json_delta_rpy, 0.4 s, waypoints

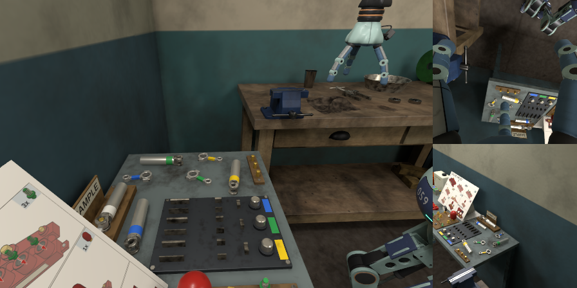R 264 -218 278, 1 0 -100, 0 100 0, 142, tips 0 -82 147, 71 41 147, -71 41 147. Base. Camera 502 574 432, 21 -85 -48, -97 -24 -1

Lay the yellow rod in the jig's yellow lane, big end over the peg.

{"arm": {"position": {"x": 4.3, "y": 0.3, "z": -1.2}, "rotation": {"roll": 0.0, "pitch": 0.3, "yaw": 0.0}}, "base": {"forward": 95.2, "left": 17.6, "turn_left": 7.1}}
